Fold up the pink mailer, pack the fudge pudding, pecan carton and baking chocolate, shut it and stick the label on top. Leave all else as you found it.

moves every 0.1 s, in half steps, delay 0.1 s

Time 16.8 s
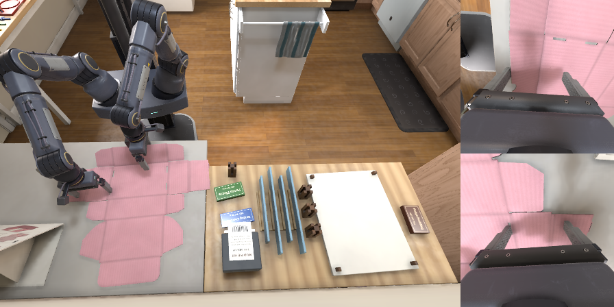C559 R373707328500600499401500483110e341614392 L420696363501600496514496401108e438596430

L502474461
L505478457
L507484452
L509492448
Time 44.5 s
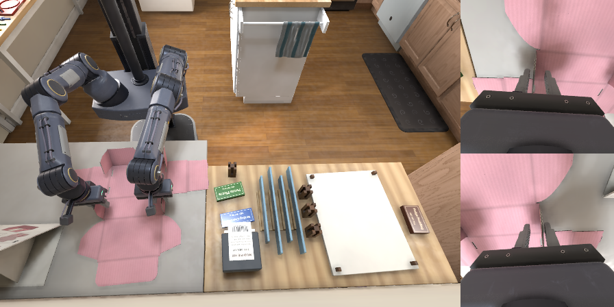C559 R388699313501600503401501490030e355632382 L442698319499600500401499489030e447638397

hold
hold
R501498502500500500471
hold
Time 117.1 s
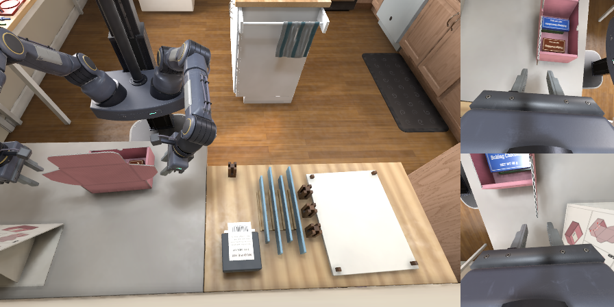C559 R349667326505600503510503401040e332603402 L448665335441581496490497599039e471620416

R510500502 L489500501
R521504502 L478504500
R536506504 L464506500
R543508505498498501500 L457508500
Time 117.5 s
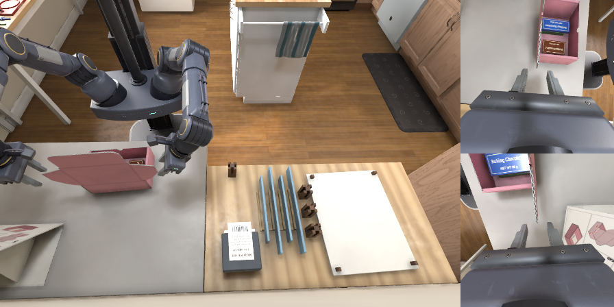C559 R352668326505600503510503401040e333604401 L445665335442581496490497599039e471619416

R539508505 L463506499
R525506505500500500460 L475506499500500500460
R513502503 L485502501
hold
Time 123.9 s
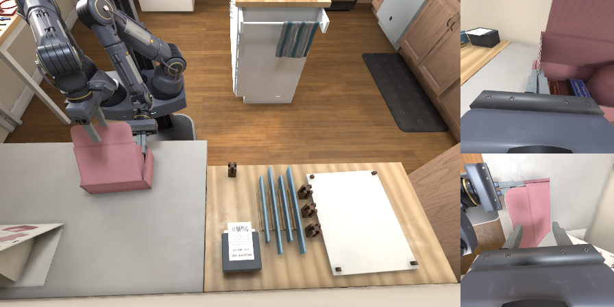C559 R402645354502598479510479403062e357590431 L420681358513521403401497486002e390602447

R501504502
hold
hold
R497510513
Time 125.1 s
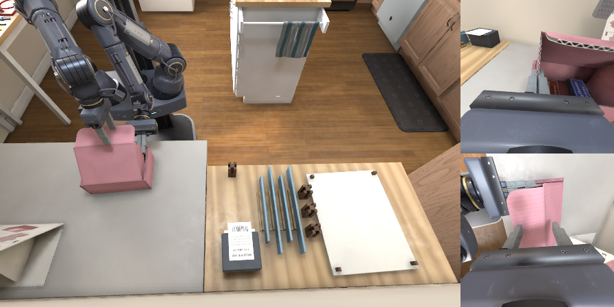C559 R401658361502598479511479403063e354588435 L420681358513520403401497486002e390602446

R500536496
R501530493
R500524491 L498500501503500501518
hold
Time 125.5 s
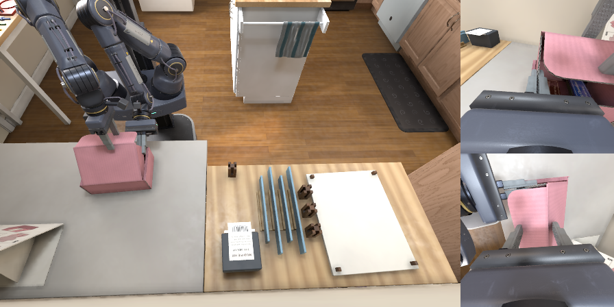C559 R401665360502598480511479403063e356589434 L420681357513520403401497486002e390602446

hold
R500502500
hold
L501498502
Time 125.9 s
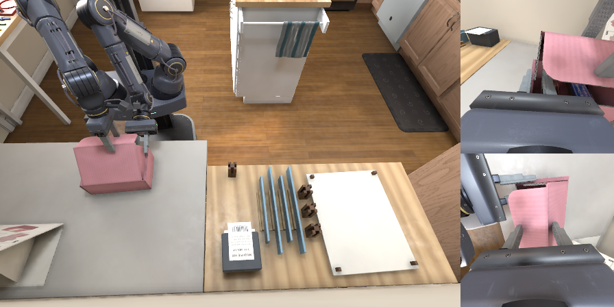C559 R401666359502598480511479403063e356589433 L420682357513521403401497486020e390602447

L501496506
L497494524
L495490543501500497500
L500484552507502487500
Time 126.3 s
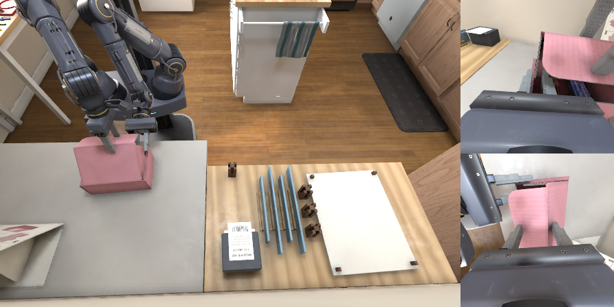C559 R401666359502598480511479403063e356589433 L420681361513522403401497486020e391601448

L507484548515506477500
L520488526526510462500
L531492504534512449500
L534492492536512443500
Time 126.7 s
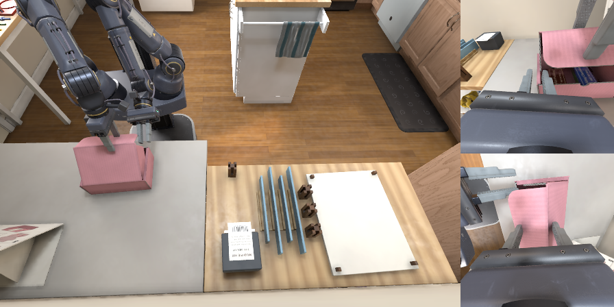C559 R401666359502598479511479403063e356589433 L424678368514535407404526495020e395594463

L537490490537512445500
L541488479534510460500
L546488463531508482500
L556490442530504505500
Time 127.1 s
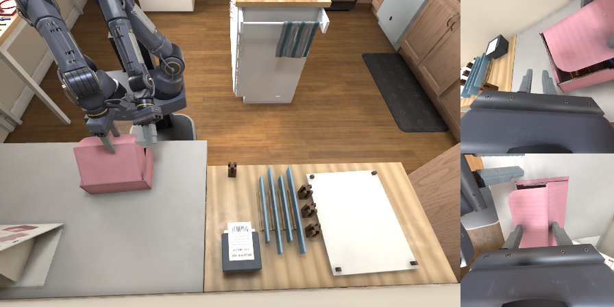C559 R401666359502598479511479403063e356589433 L432676362520552417416553513020e401591464

L562488428528500524480
L561486426524496530500
L557482428523496531500e634500447
L546486431524504528500e614514446
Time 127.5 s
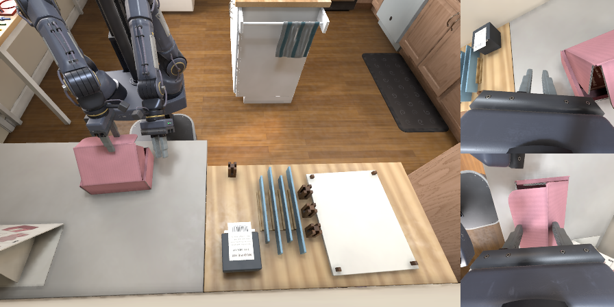C559 R401666359502598479511479403062e356589433 L444674348511568428409535520013e426586454

L532492439524516524500e597524443
L503504453522536516500
L477516469519556511500
L462522479517566507500
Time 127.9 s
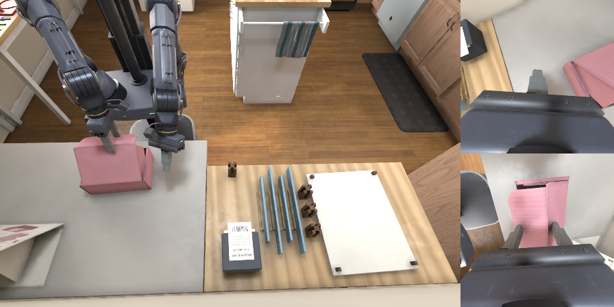C559 R401666359502598479511479403062e356589433 L447674335484581443413515547000e451593439

L459524481518568504500
L459524481518568504500
L460522484518568504500
L463522485517566502500
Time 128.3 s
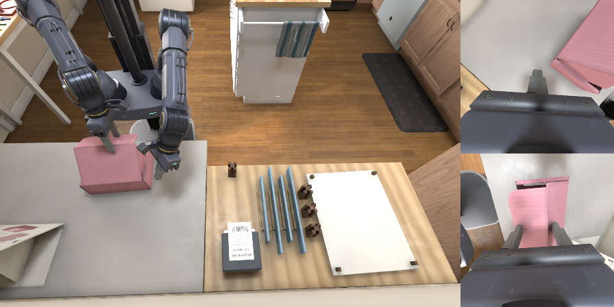C559 R401666359502598479511479403063e356589433 L439679331461586466442506581000e457601427

L462522483518568504500
L459524485515560503500
L451530487513550504500
L432538490508530503500
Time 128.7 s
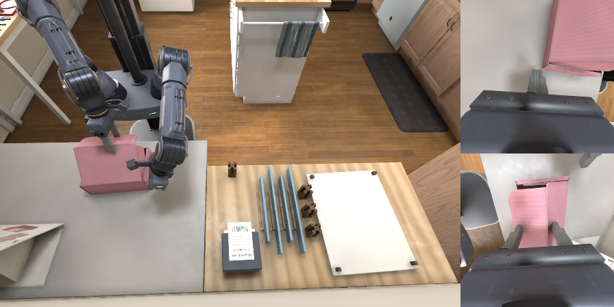C559 R401666359502598479511479403062e356589433 L431684328450587498485493599000e456620408

L417548491503512501500
L424540492
L448528495
L471516497
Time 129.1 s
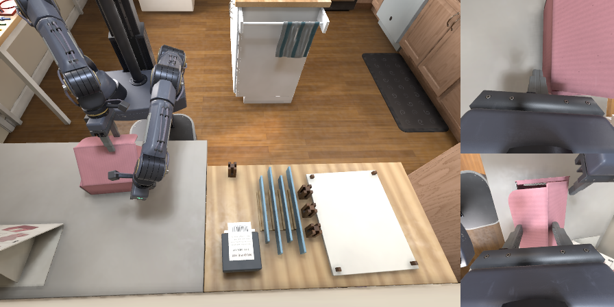C559 R401666359502598479511479403062e356589433 L416693326450586506495491599000e448631400

L484508499
L493502499
hold
hold
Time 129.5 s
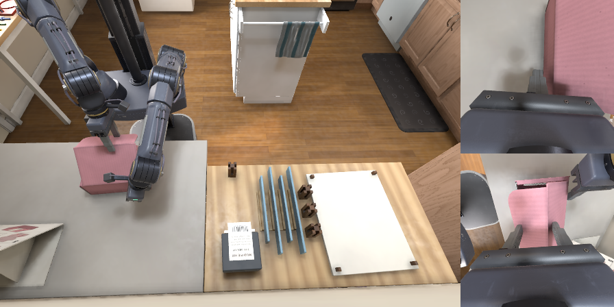C559 R401666359502598479511479403062e356589433 L412695325450586505495491599000e446632399

hold
L499498507
L498498514
R500508491 L498498517
R502516481 L497498513
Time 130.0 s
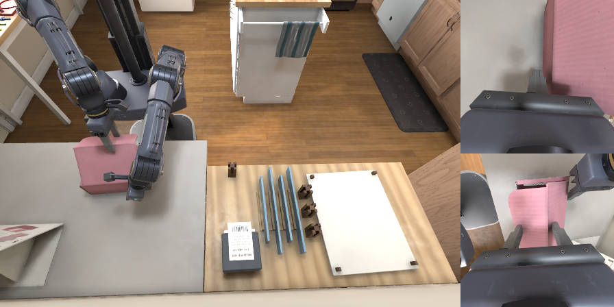C559 R401666359502598479511479403062e356589433 L412695326450586505495491599000e447630400

R502522477 L499500507
R503522476
R502520479e521512485
R503520480
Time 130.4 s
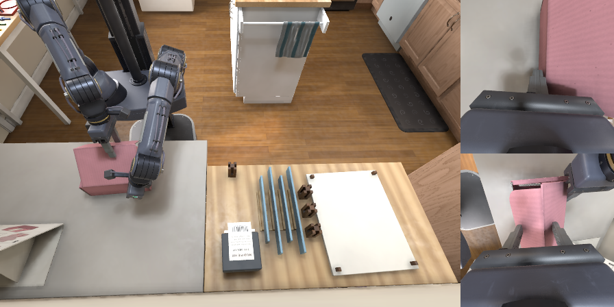C559 R402671354502598480511480403063e360591429 L412695328450586505494491599000e447628401

R503520487
R499522494
R498526501
R499530507
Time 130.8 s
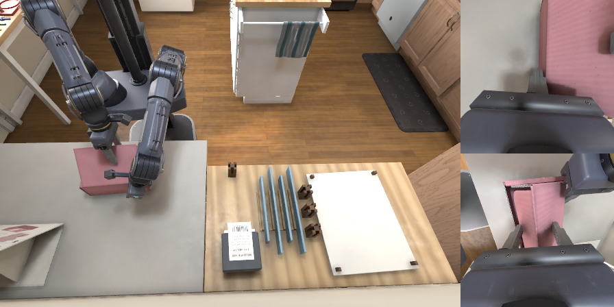C559 R402674352502598479511479403063e361592428 L412695328450586505495491599000e447628401

R498528510
R498526510
R498524510
R497522513
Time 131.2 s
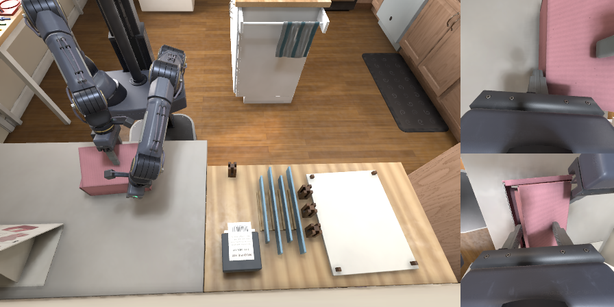C559 R402680353502598478511478403063e362592428 L412695328450586505495491599000e447628401

R498518510
R498516510
R497514508
R498510510504500500517
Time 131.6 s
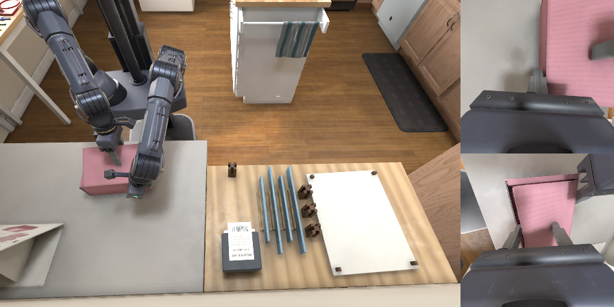C559 R402682355502597478511478403064e362592428 L412695328450586505495491599000e447628401

R498506517514500502500 L499498503
R496504527524500503529
R496506527531500504500
R497510524531500504500
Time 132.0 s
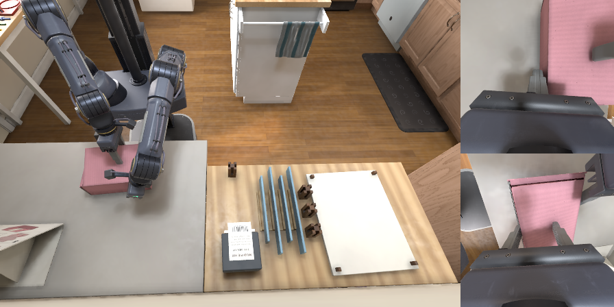C559 R402683358501599488511488401067e362594425 L412695328450586505495491599000e447628401

R498514514519500502500
R497514508
R498514505
R497516504
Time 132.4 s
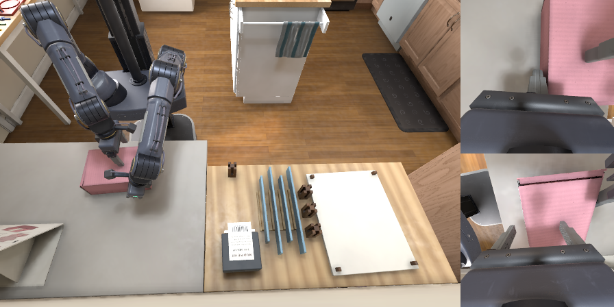C559 R401685360500600499511499401093e363595422 L412695328450586505495491599000e447628401

R499516503
R499516503
hold
R497508504
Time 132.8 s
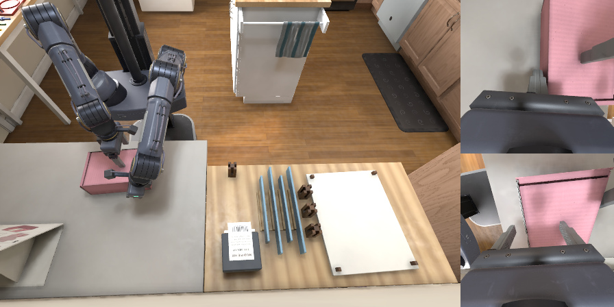C559 R401688360500600499511499401092e363596421 L412695328450586505495491599000e447628401

hold
hold
R497484504 L510478497
R496460502e497496508 L524454494
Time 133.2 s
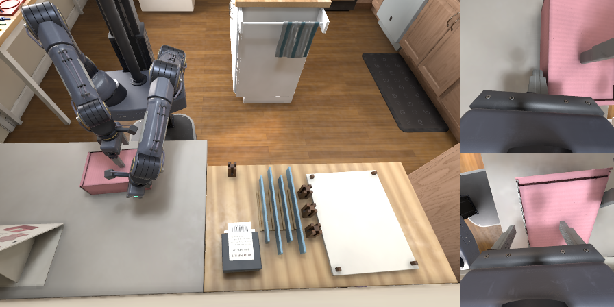C559 R401688360500600498511498401093e363596421 L412695328450586505495491599000e447628401

R485436497503498501500 L545428499
R466430491501494502500 L559416506
R436446477500486500500 L567428504498496496500
R412466464502480499467 L573456498496492493500
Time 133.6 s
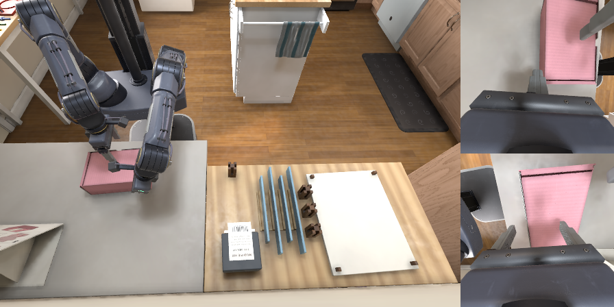C559 R396675358500600499515499401093e359593423 L423680327450586505494491599000e450627403

R401480461500480500500 L579506487496484488500
R398482460500480500500 L591546476494478483530
R398482460500478500500e459500485 L596568473491474478500
R401482461500480500500 L600568476488476477500
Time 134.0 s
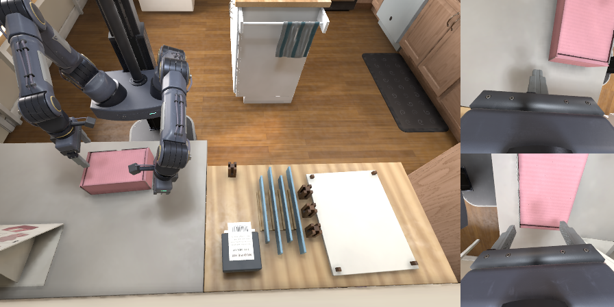C559 R372670349500600500532500405080e345592420 L444685322461592493478498598002e456627404

R419484470498484501500 L604562478485478476500e515502503
R444488479498488501500 L602556479485480476500
R469492489 L607554481483480475500
R490498498 L612550481477484473500
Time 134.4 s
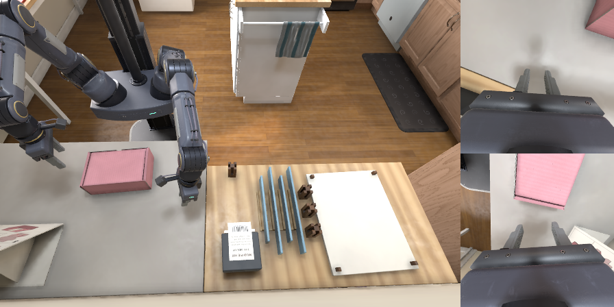C559 R359668344500600500540499409060e341592419 L464697318477595480465511593030e459627405

L614540482472486472500
R499498503500500500500 L613530480469488471500
R499498503 L615514475461494468500
L615498470451500467500
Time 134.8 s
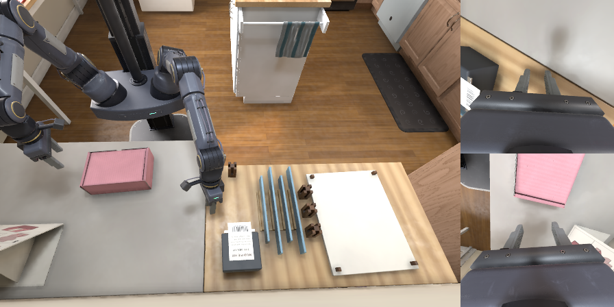C559 R359668344500600500541500409060e340592418 L487705313498591459462537584031e464627407

L602480468443506468500
L589460468438512467500
L550438479443516473500
L520430492453518479500
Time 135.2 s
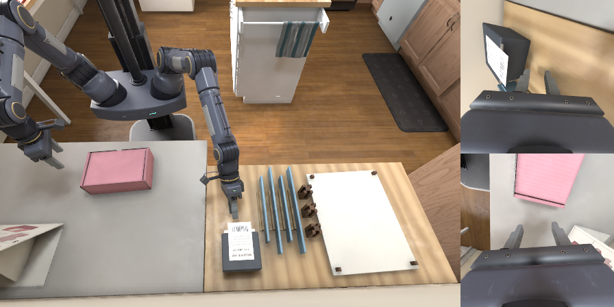C559 R359668343500600500541500409060e340592418 L508699306513566426478575562030e476625415

L504432494460518484500
R498500501 L501438497464518487500
L498446501470516490500
L495462503481510494500
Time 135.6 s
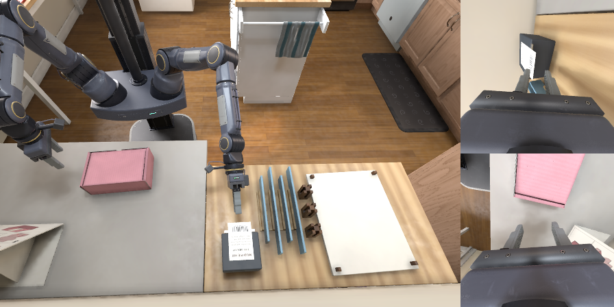C559 R359668344500600500541500409060e340592418 L510686305509541409494591541030e494630429

L495478503489506497500
L494488501
hold
hold
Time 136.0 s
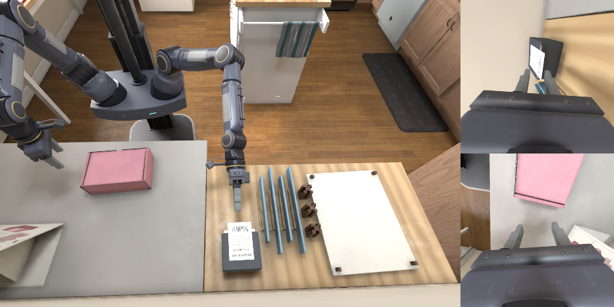C559 R359668344500600500541500409060e340592418 L509682305506535406498594535030e501635434

hold
L500504496
L502510486
L502516474499502498500
L502516470
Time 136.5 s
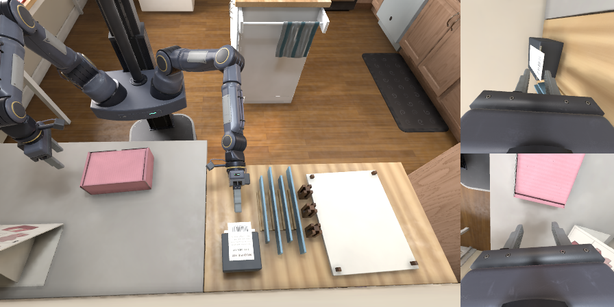C559 R359668344500600500541500409060e340592418 L510684303506535406498594535030e501638431

L502516465498502501500
L502514465
L501512472
L499504480
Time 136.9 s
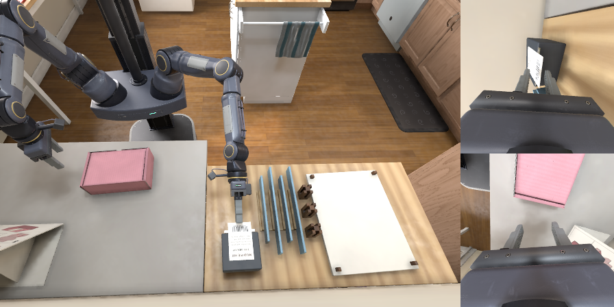C559 R359668343500600500541500409060e340592418 L511688296504534406498594534030e500645426

L497498490
L498490496
hold
hold
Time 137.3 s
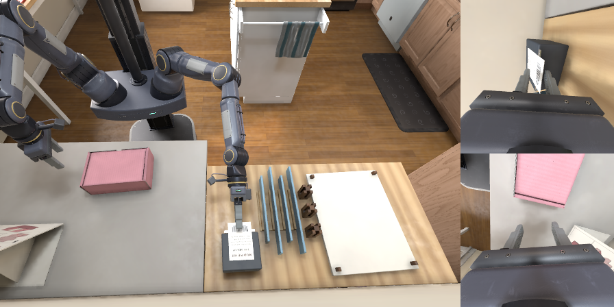C559 R359668344500600500541500409060e340592418 L510688292504534406498594534030e498646423

L499498503
L499498503500500500470
hold
L499496503
hold
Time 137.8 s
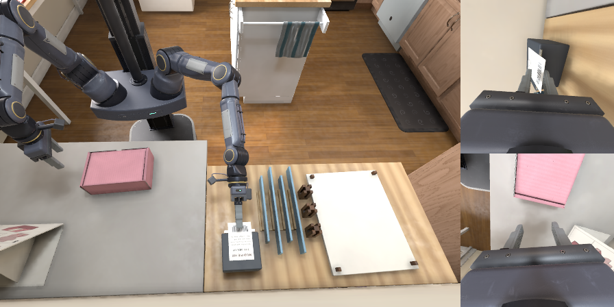C559 R359668344500600500541500409060e340592418 L511688293504534406498594534016e498646423

hold
hold
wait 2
L497494504
L497486504
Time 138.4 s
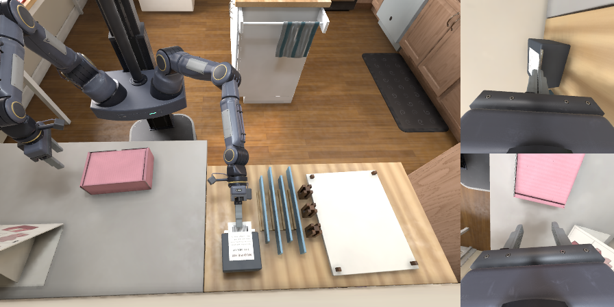C559 R359668344500600500541500409060e340592418 L511687293505533406498594533000e498646423

L497474508
L497466513
L498466517
L498468517
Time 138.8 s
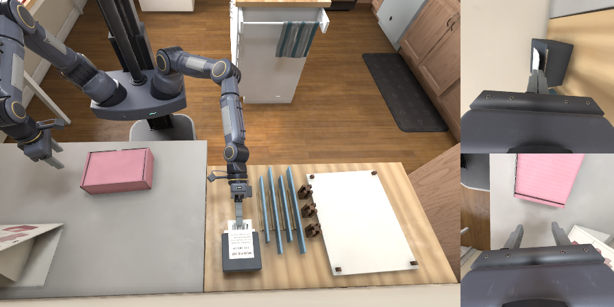C559 R359668344500600500541500409060e340592418 L511682294505534406498594534000e498641425

L498470517
L496466522
L488454542
L477444561
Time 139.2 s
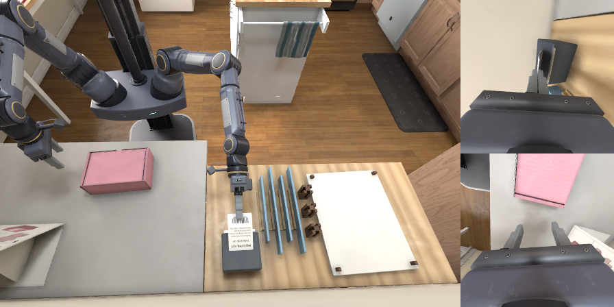C559 R359668344500600500541500409060e340592418 L510677298504534406498594534000e498636428

L445458560497500499500
L417480549497498499500
L400494542497498499500e469444518
L398496541496498500500e469454514
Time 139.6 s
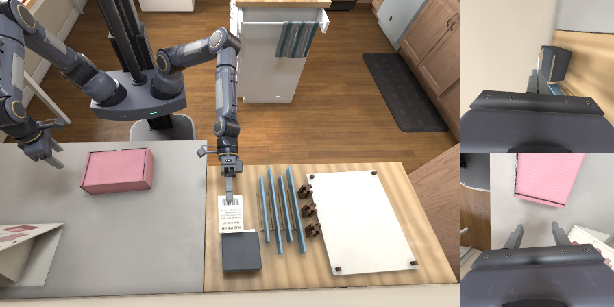C559 R359668344500600500541500409060e340592418 L497668311506532406498595532000e493618439

L399498543496498500500
L398496541496500500500
L398496541496500500500
L400496542496498497500
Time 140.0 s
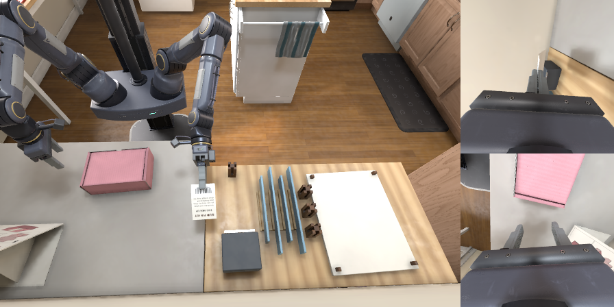C559 R359668344500600500541500409060e340592418 L475668320507529405498596529000e485609441

L400496542496498497500e466474495
L398496541496500500500
L400498542496500500500
L398498541496498500500
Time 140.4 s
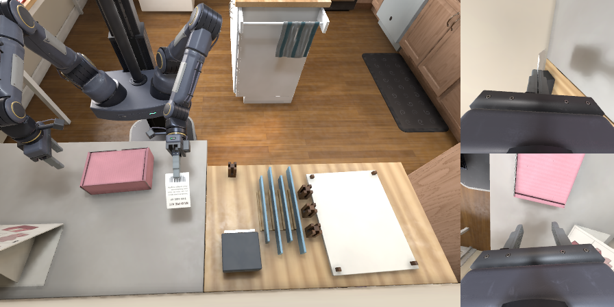C559 R359668344500600500541500409060e340592418 L457668328508526404498596526000e480605441

L401496540
L399496541497498499500e467496470
L400498542496498500500
R503498501 L400498542496500500500
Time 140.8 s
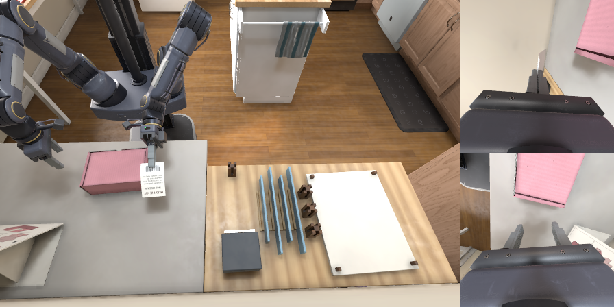C559 R359668344500600500541500409060e340592418 L435667337509524403498597524000e471602436

R521496501500494500500 L399496543496500500500
R545492499498488501500 L399496543496498500500e445508454
R571488497498480501500 L399498543496498500500e439514451
R590484496497476499500 L402498541495498498500e431514452
